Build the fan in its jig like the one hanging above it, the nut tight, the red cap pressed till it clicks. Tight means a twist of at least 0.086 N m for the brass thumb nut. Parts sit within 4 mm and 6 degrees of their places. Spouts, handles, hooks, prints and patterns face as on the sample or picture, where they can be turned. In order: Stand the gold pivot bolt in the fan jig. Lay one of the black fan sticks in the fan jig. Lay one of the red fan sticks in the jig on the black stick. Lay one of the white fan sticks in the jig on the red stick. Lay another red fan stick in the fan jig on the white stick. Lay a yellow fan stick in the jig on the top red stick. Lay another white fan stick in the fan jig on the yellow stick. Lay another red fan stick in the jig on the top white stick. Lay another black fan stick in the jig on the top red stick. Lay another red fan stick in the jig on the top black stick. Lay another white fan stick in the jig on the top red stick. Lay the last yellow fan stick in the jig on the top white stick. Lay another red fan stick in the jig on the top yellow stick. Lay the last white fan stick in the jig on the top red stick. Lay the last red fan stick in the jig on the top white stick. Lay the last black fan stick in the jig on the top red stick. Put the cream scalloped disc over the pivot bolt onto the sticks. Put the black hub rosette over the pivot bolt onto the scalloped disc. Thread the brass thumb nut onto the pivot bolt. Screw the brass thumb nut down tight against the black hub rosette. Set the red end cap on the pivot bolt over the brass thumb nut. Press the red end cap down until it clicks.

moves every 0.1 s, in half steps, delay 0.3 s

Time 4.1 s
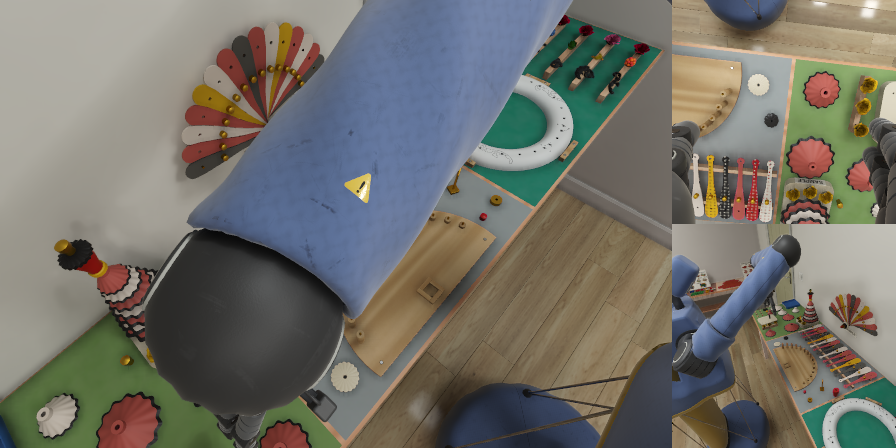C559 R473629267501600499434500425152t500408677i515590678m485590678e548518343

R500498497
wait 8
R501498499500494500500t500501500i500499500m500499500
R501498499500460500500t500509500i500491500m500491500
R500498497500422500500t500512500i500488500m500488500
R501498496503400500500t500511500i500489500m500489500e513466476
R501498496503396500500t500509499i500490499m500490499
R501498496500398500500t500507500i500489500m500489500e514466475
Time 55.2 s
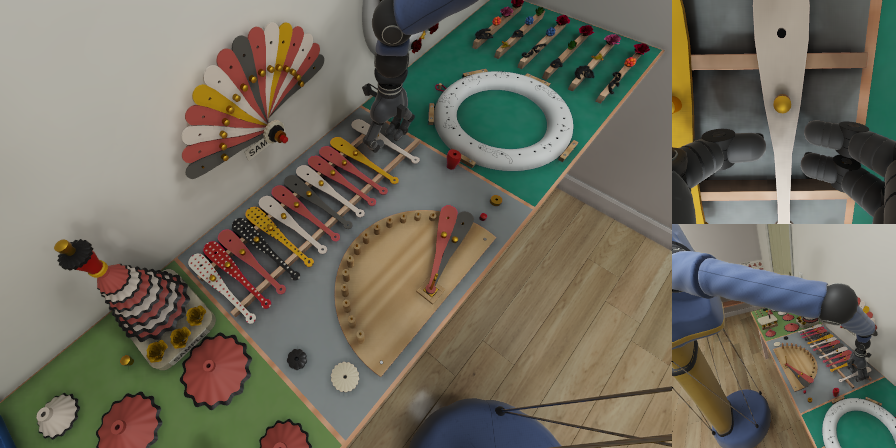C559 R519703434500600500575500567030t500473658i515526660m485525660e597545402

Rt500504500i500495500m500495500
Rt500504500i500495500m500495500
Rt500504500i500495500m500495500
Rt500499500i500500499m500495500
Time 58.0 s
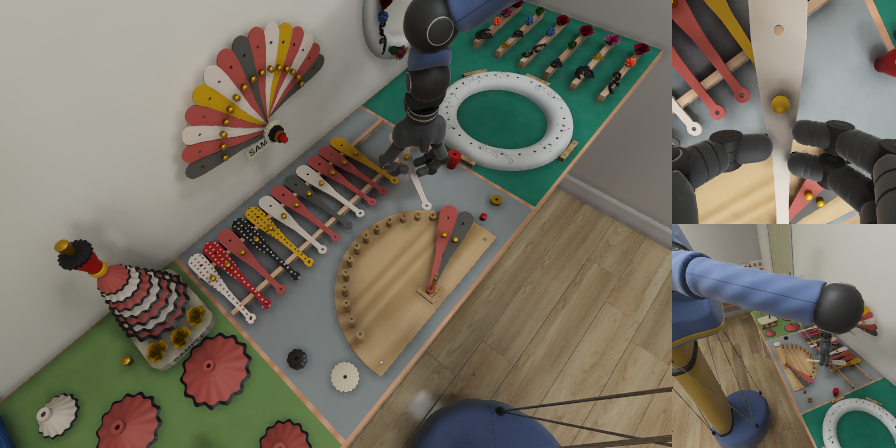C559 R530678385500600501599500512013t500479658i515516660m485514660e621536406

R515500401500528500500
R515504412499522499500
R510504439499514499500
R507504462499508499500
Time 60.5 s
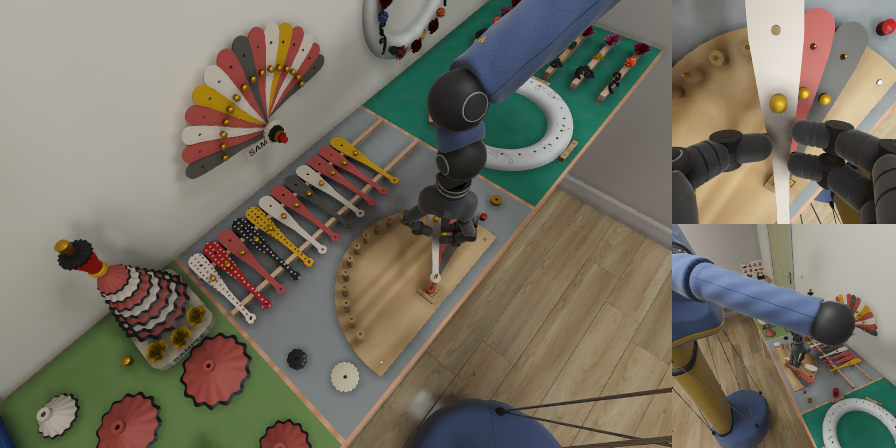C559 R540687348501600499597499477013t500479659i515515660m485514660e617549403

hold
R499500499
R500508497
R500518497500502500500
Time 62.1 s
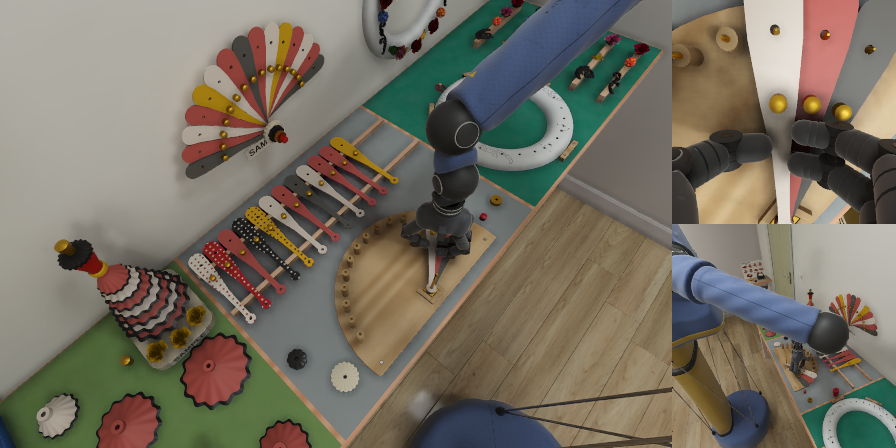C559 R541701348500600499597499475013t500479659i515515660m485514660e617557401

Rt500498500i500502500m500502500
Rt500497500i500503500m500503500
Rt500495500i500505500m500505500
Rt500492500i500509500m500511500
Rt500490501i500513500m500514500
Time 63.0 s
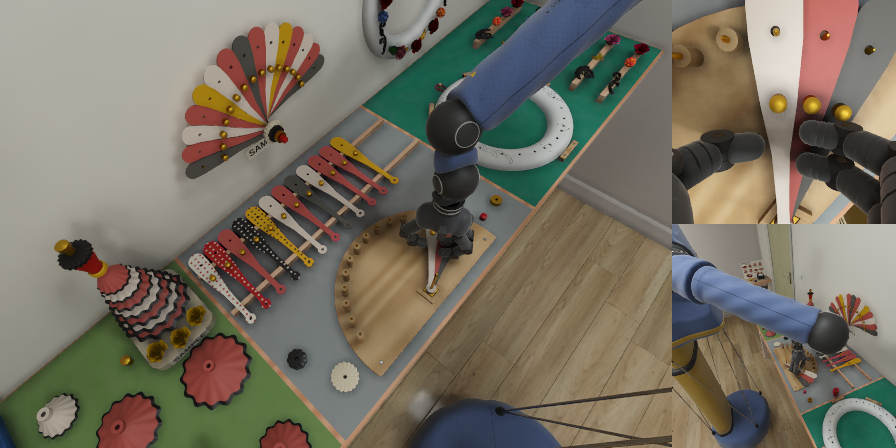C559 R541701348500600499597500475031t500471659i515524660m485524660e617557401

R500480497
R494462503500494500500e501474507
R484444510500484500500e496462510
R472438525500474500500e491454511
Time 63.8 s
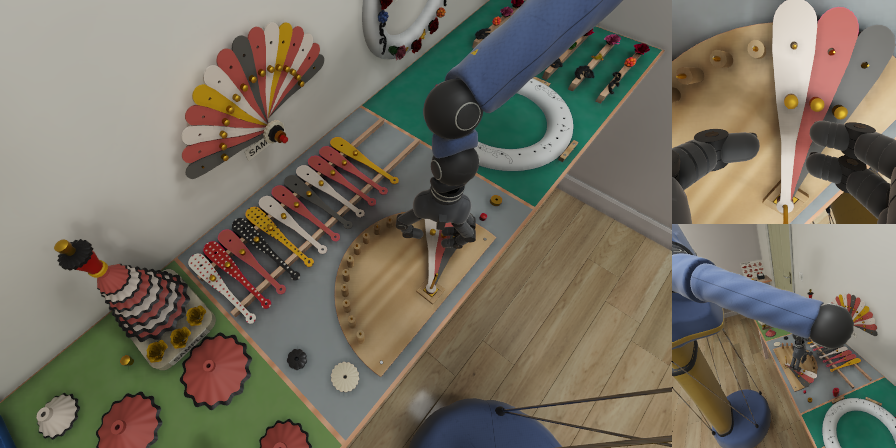C559 R538691351500600499599500485040t500468659i515531660m485531660e616550403

R441494586501460501500
R441496586503462500500
R440496587503462500500
R440498587501462501500
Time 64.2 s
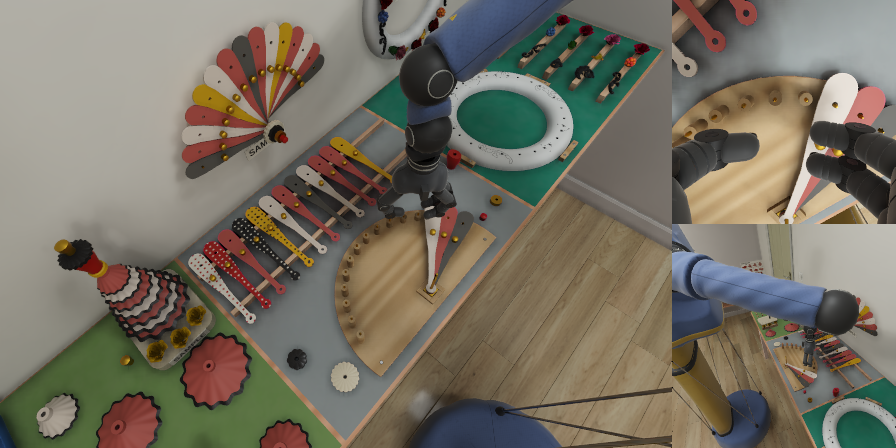C559 R527686366500600499599500513040t500468659i515531660m485531660e611543404

R441500586501462501500e453486495
R440506584501464501500
R440518579503466500500
R444534569503472500500
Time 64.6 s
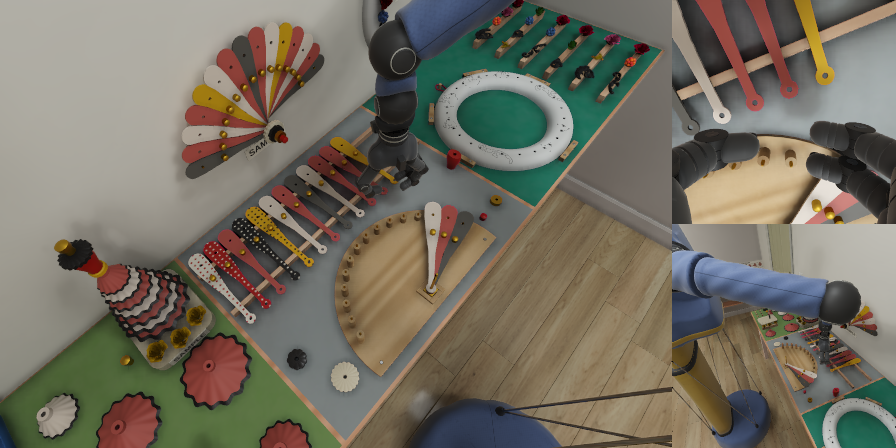C559 R515686384500600499592500539040t500468659i515531660m485531660e603540404

R450544555501478501500
R463542539501484501500
R476532524
R489516511503496500500
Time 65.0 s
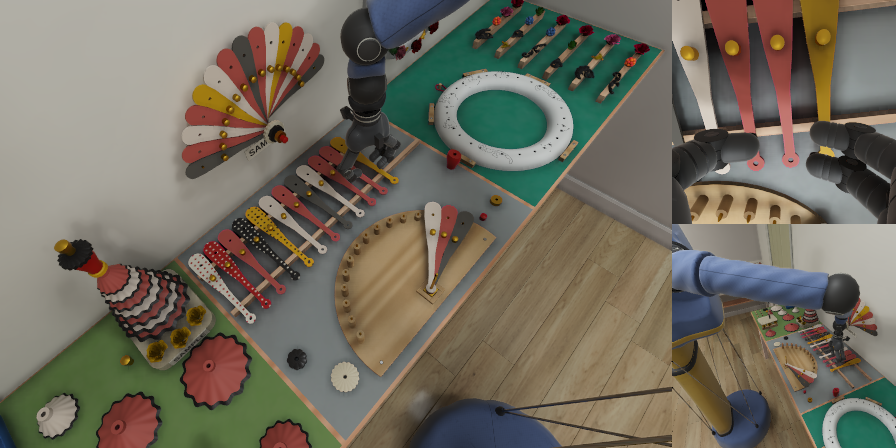C559 R503691402500600499580500561040t500468659i515531660m485531660e591540402

R497506500
hold
hold
hold
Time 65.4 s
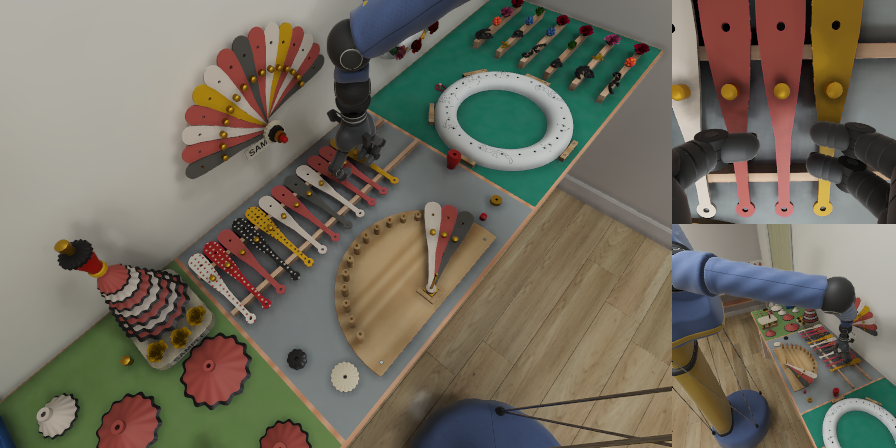C559 R497698408500600499574500567040t500468659i515531660m485531660e583545399

R496508501501502501500t500506500i500495500m500495500
R491516506
R493518504t500506500m500495500
R496514501i500495500m500495500
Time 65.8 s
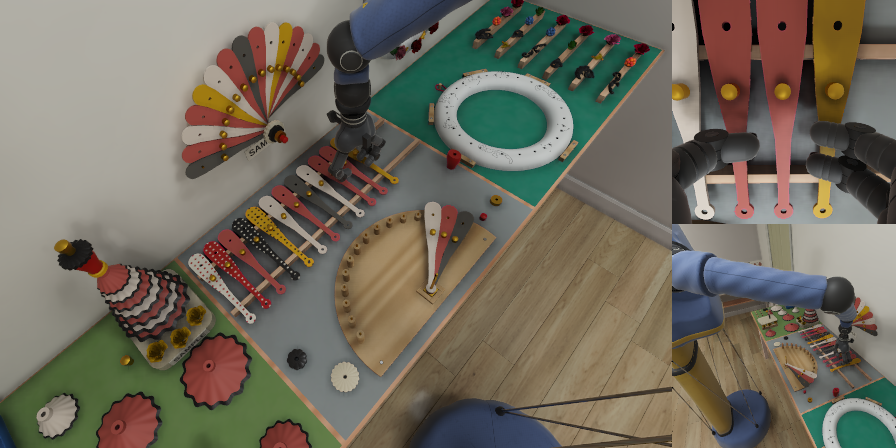C559 R497698408500600500574500567040t500468659i515531660m485531660e583545399

R499508499t500502500i500495500m500495500
R500502497t500502500m500495500
Rt500502500i500495500m500495500
Rt500503500i500495500m500495500
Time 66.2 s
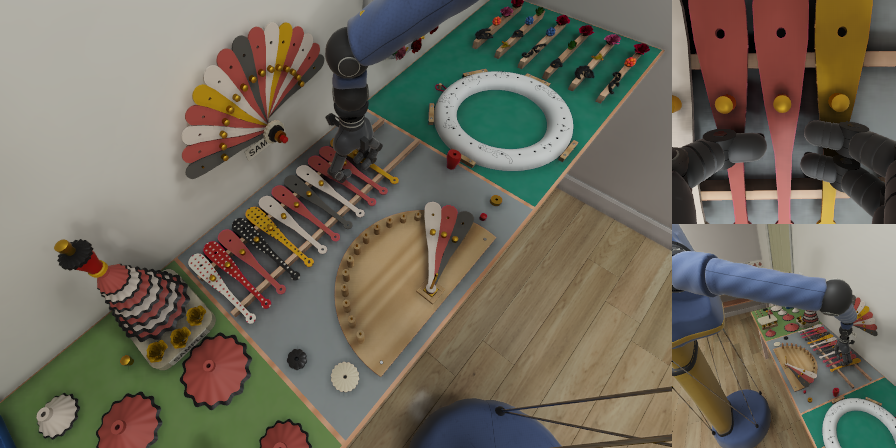C559 R495702410500600500575500566029t500474659i515525660m485525660e581548398

Rt500503500m500495500
Rt500504500i500495500m500495500
Rt500504500i500495500m500495500
Rt500499500i500500501m500495500
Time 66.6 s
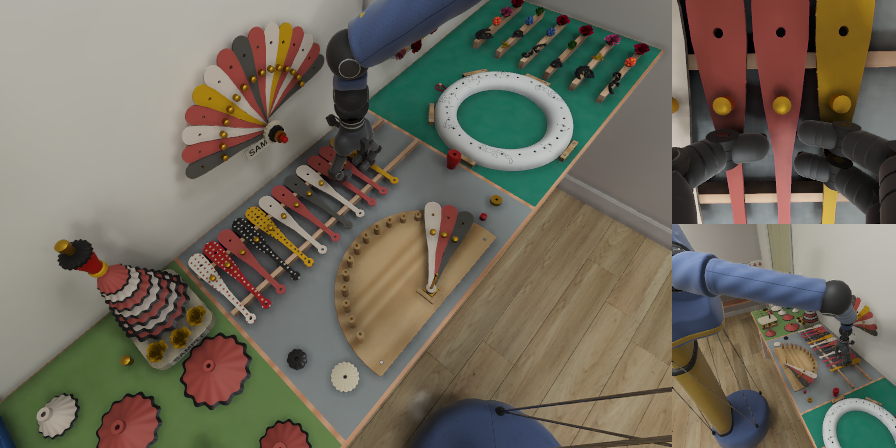C559 R495703410500600500575500566020t500477658i515520660m485519660e581548398

Rt500501499i500498499m500498499
Rt500502499
Rt500503499
Rt500504499i500498499m500499499
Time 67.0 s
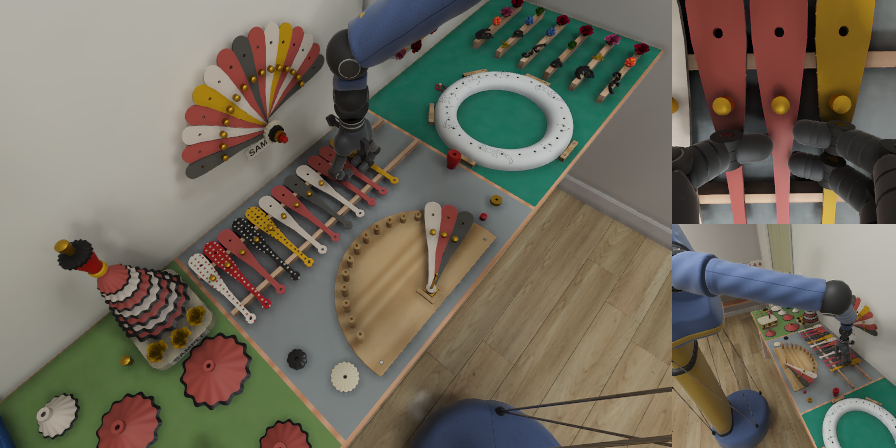C559 R495703410500600500575500566014t500479659i515516660m485515661e581548398

Rt500503499
hold
Ri500497499
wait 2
R503486494
R507470490
R516444482500506500500
R524424473500510500500
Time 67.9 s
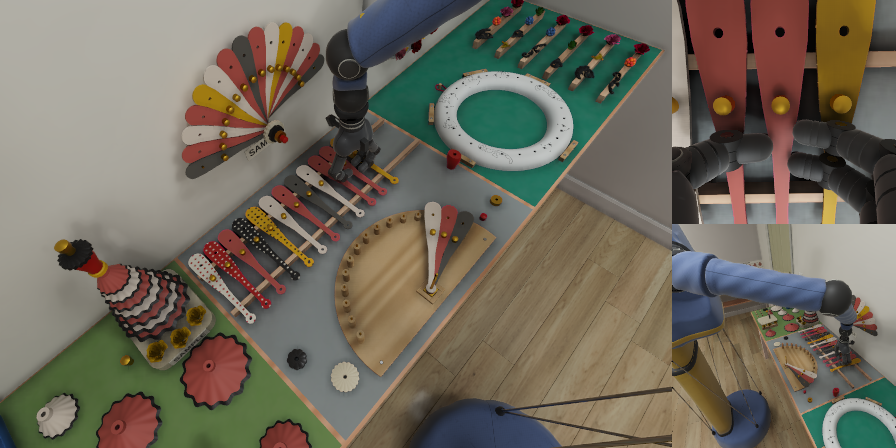C559 R495703410500600500575500566014t500479659i515516660m485514660e580548398

R529410461500518500500
R534408449500526500500e551452520
R541428431499532499500
R549454413499534499500
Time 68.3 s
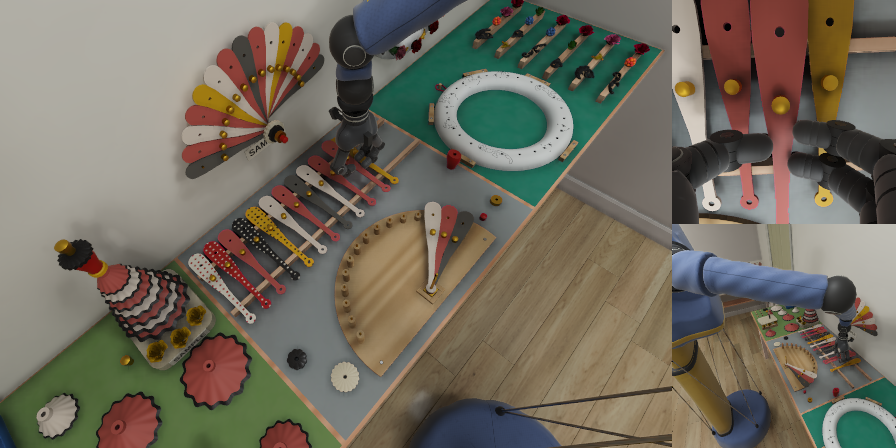C559 R498693406499600500577500564014t500479659i515516660m485514660e587542401

R553480403499534499500
R553492400499536499500
R554500396499536499500
R553500397497536500500e528520500
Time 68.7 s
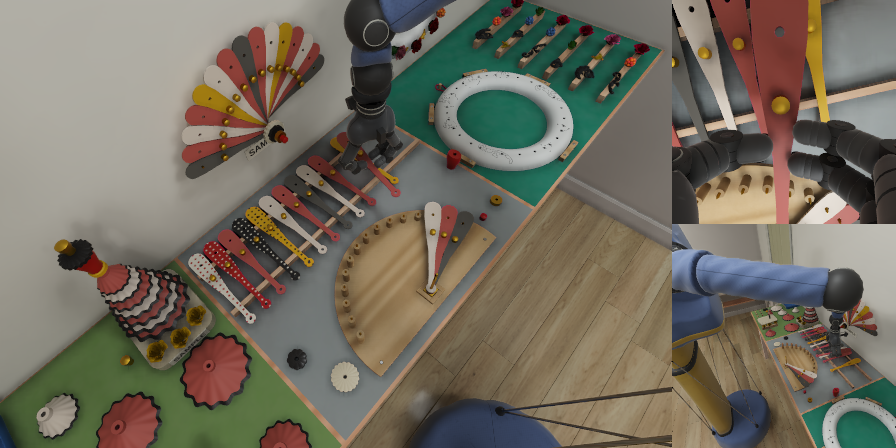C559 R507679393499600501589500546014t500479659i515516660m485514660e598534404

R554500396497534500500e521518499
R553498400499534499500
R551502404499532499500
R543502418500526500500
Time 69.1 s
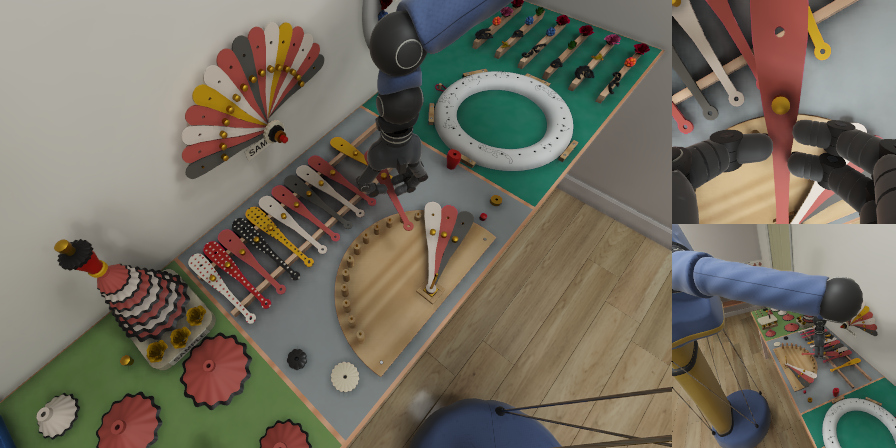C559 R518678372499600501598500522014t500479659i515516660m485514660e606538405

R533504439499516499500
R520504461499508499500
R509502480
hold
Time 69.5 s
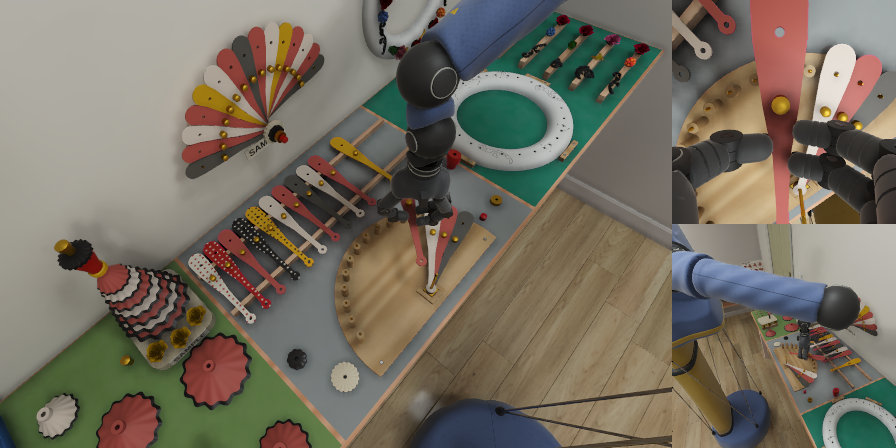C559 R528679353500600501600500499014t500479659i515516660m485514660e609543404

hold
R517498500
R534498500
R531498500
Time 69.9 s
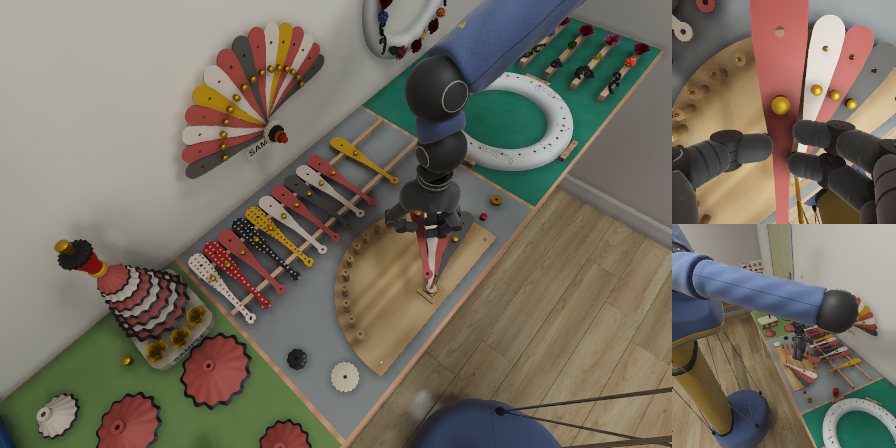C559 R531679348500600500600500496014t500479659i515516660m485514660e609544404

R516500499
R503506497e503500500
R500512497e500502500
Ri500496498m500499501
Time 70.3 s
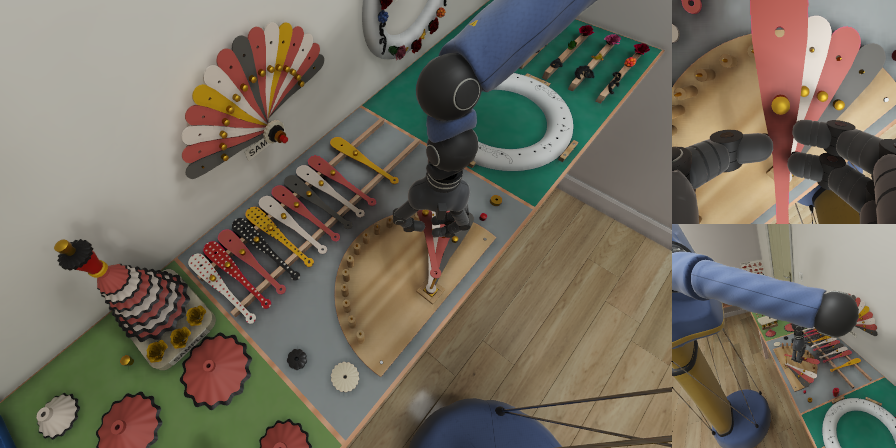C559 R535680349500600500600500496014t500479659i515516660m485514660e614544404

R500502497
hold
hold
R499512496
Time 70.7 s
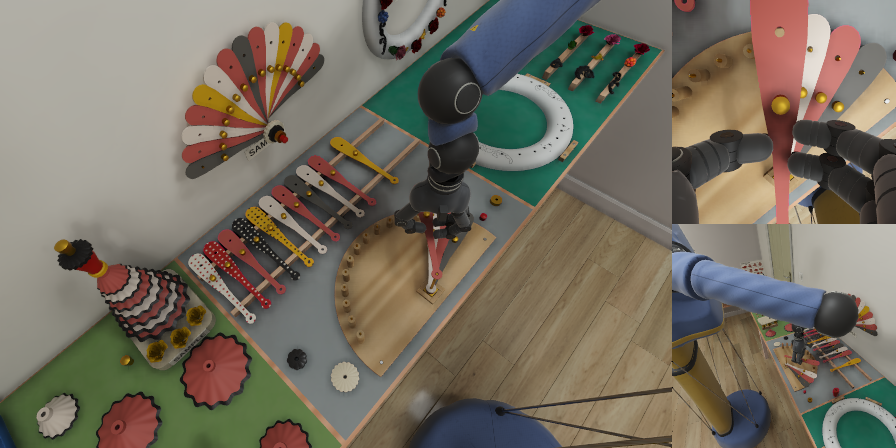C559 R536682349500600500600500496014t500479659i515516660m485514660e613545404

R496524496
R497530497
R499524499
hold
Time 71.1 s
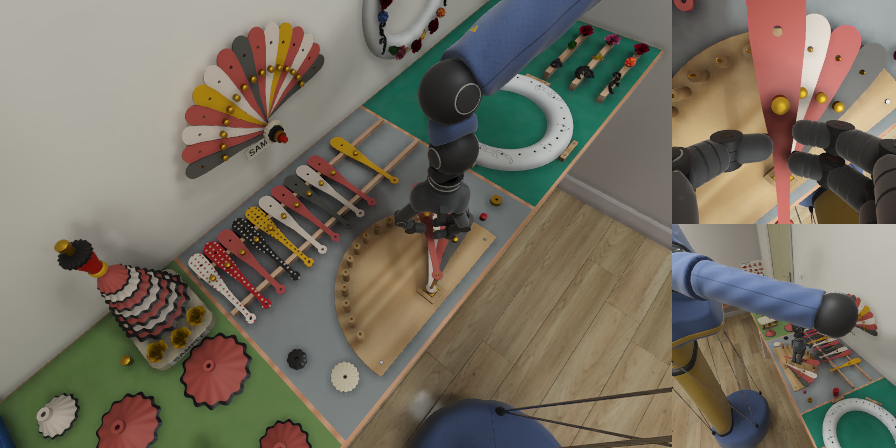C559 R536683349500600500600500496013t500479659i515516660m485514661e613545404

R501502499
hold
hold
R500506497
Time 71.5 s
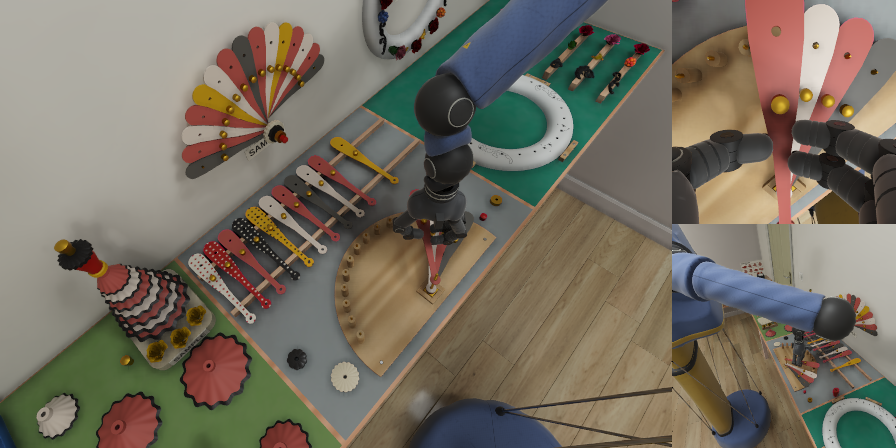C559 R535688349501600500600499496013t500479659i515516660m485515661e612549403

R500518497500502497500i500497498m500498498
R500534497499502496500
R500544497497502494500
R503540497499502496500
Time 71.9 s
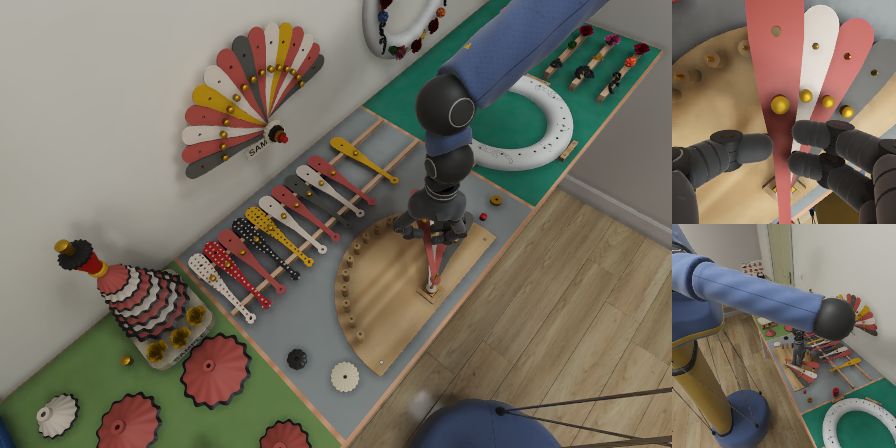C559 R535689349500600500600500496013t500479659i515516660m485515661e612549403

R503526497500502497500
R500516497
R500512497
R500506497
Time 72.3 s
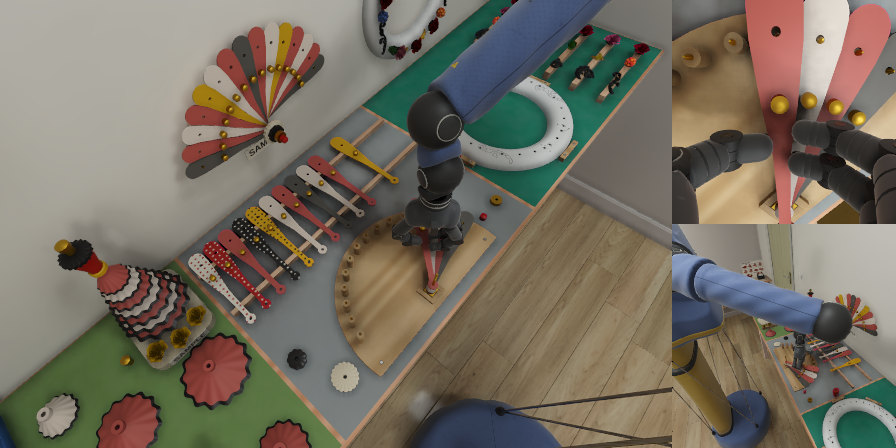C559 R535697349504600498600496494013t500479659i515516660m485515661e609554402

hold
hold
Rt500502499i500498499
Rt500501500i500499500m500499500
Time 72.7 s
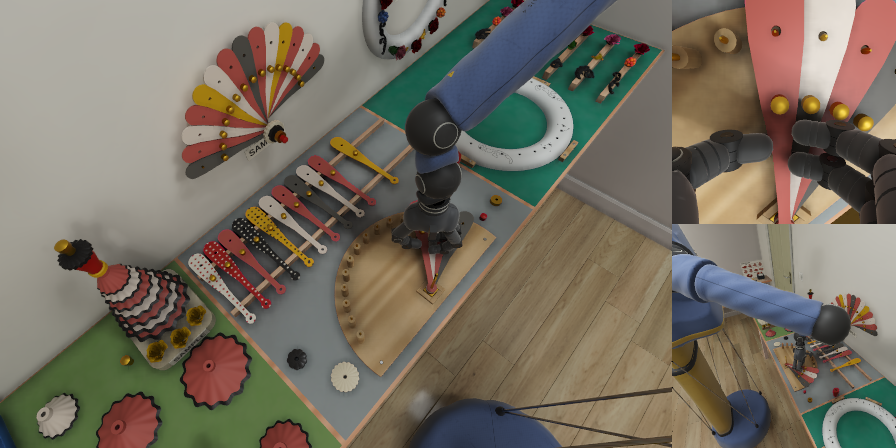C559 R536700349504600498600495494013t500479659i515516660m485514660e608556401

Rt500499500i500501500m500501500
Rt500498500i500502500m500502500
Rt500496500i500504500m500504500
Rt500495500i500505500m500505500
Rt500489500i500512500m500514500
Rt500492500i500511500m500513500
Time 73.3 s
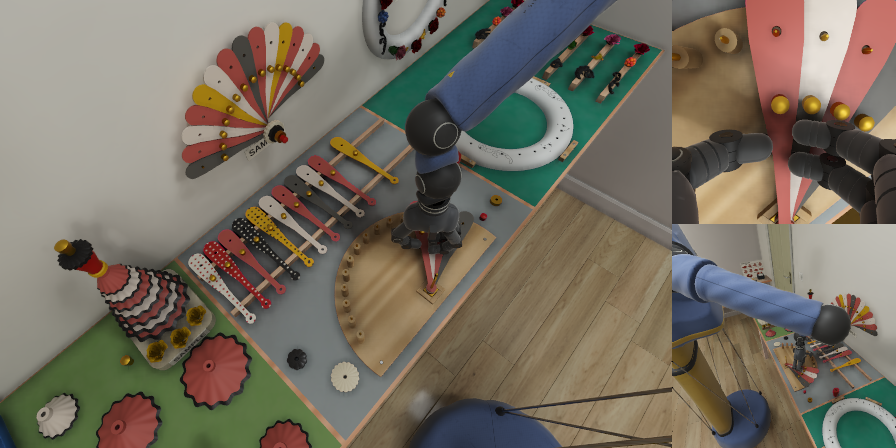C559 R536700349504600498600496494015t500478659i515516660m485515660e608556401

Ri500509500
hold
R500496497
R500486497e501488504
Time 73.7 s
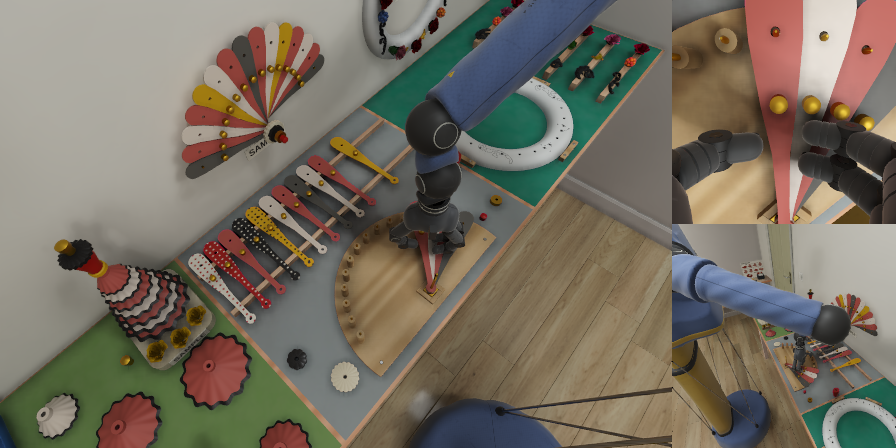C559 R536700349504600499600496494034t500469659i515526660m485526661e608556401

R497474500
R489454508500492500500
R479440518499482501500
R467440544500472503500
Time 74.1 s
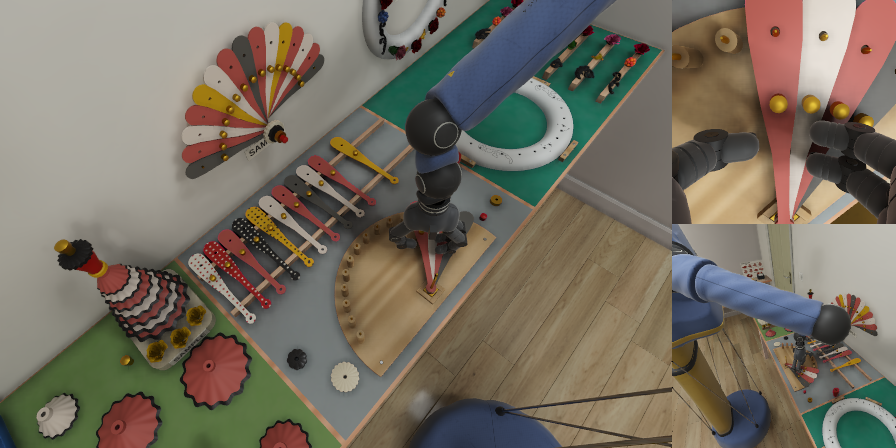C559 R536699349504600499600496494040t500468659i515530660m485531661e608555401

R461454566501466501500
R461472586500466500500e496462507
R464486595500468500500e497468506
R467496597499470501500e497480503
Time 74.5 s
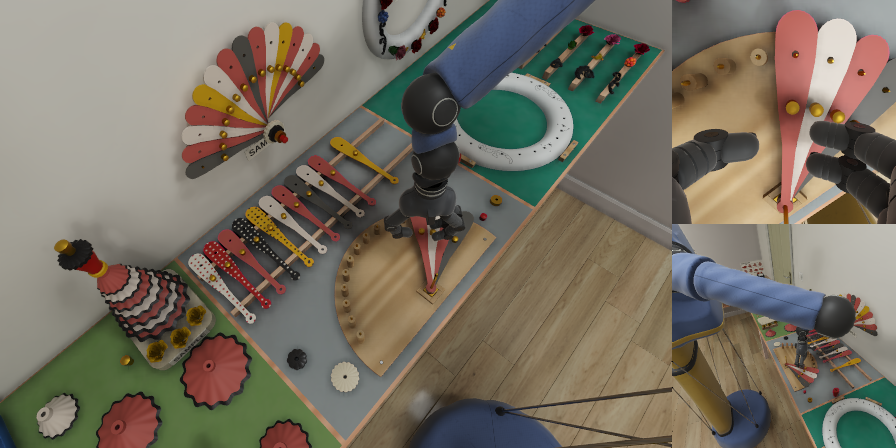C559 R531689354503600499600497505040t500468659i515530660m485531661e608548403

R467498597500470503500e497482503
R468498599500470503500
R467496597503470503500
R464498597503470503500
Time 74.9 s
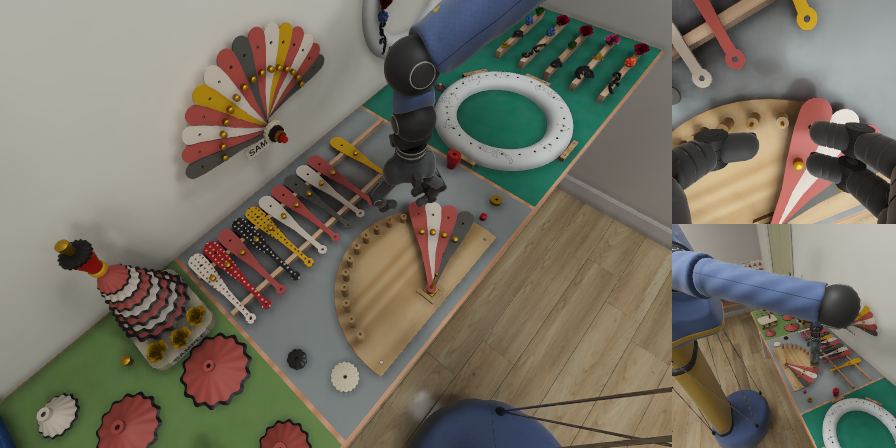C559 R524686373503600499596498529040t500468659i515530660m485531661e607541404

R464504595501472501500
R461516589501474501500
R460528579503476503500
R461538563503482503500
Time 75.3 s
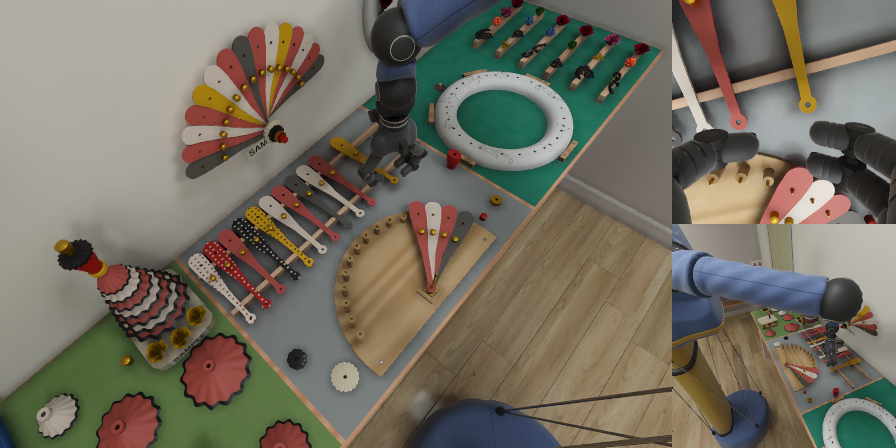C559 R517686394501600499587500549040t500468659i515530660m485531661e605538405

R463542548501486501500
R473534530503490500500
R483522517
R493508504
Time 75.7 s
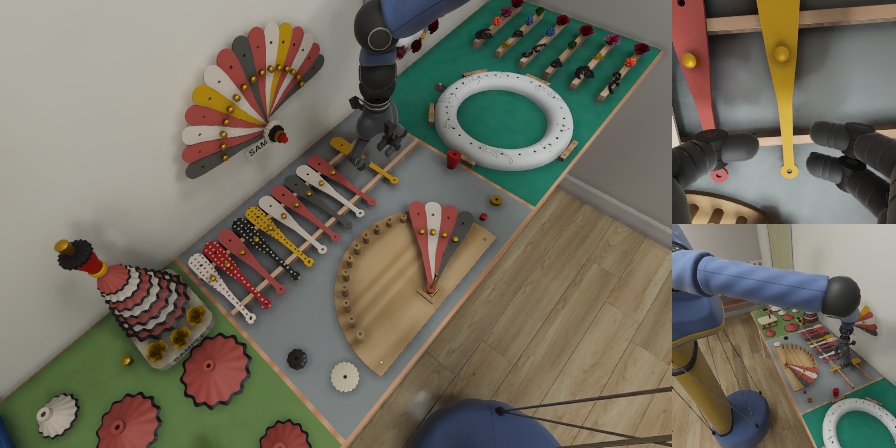C559 R509692412500600499578501563040t500468659i515530660m485531661e596540403

R499502499501500501500
hold
hold
R494506500t500507499i500496500m500495499
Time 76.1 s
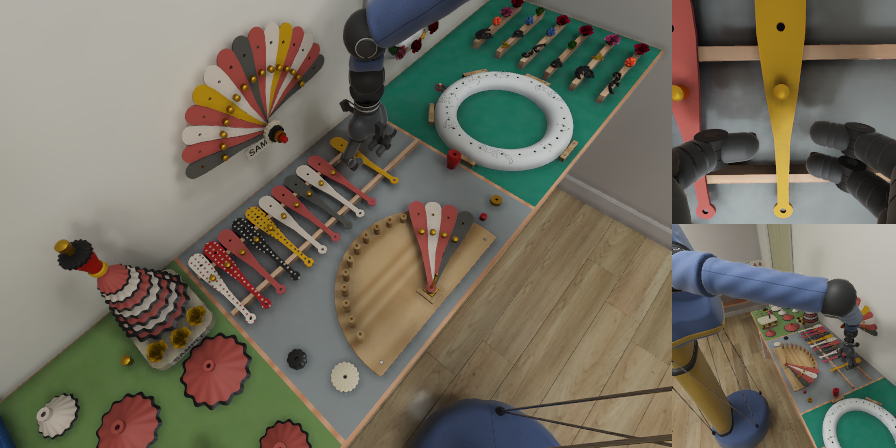C559 R505698417500600500575500567040t500468659i515530660m485531661e589544401

R491516503i500495500
R493520504t500507500m500495500
R496516501t500503500i500495500m500495500
R497508500i500495500m500495500
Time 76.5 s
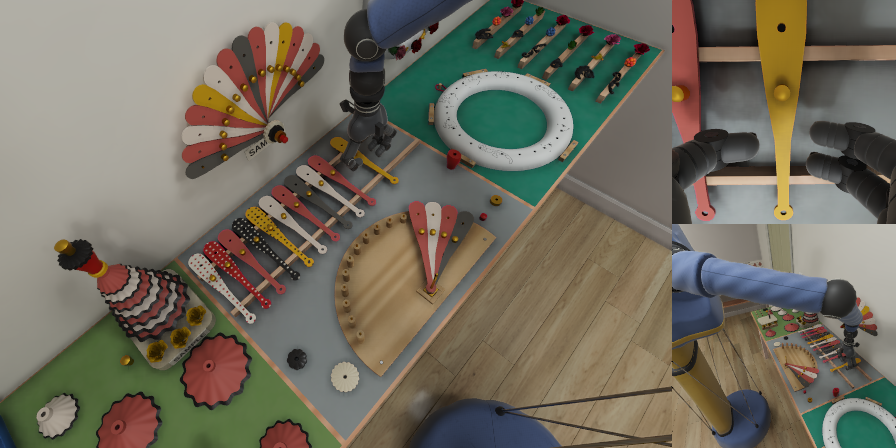C559 R504699417500600500574500567039t500469659i515530660m485530660e589545401

Rt500501500i500495500m500495500
R501498499t500502500i500495500m500495500
Rt500503500i500495500m500495500
Rt500504500i500495500m500495500
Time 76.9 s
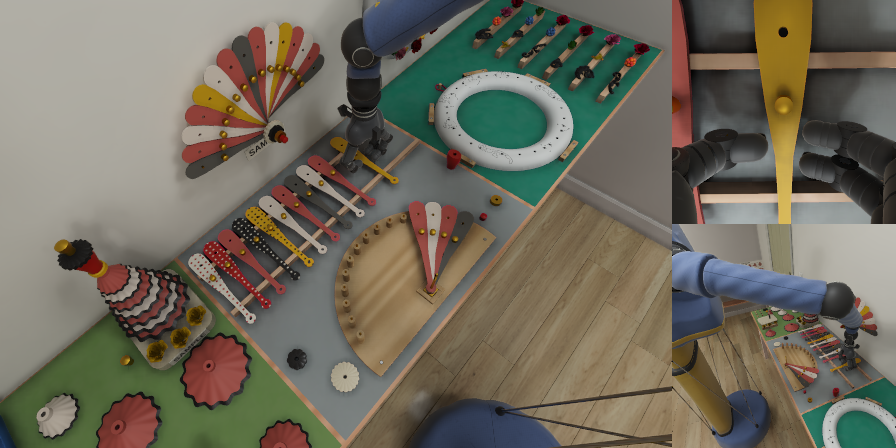C559 R503703418500600500574500567026t500475658i515524660m485524660e587548399

Rt500504500i500495500m500495500
Rt500504500i500495500m500495500
Rt500499500i500501500m500495500
Rt500500499i500499499m500500499
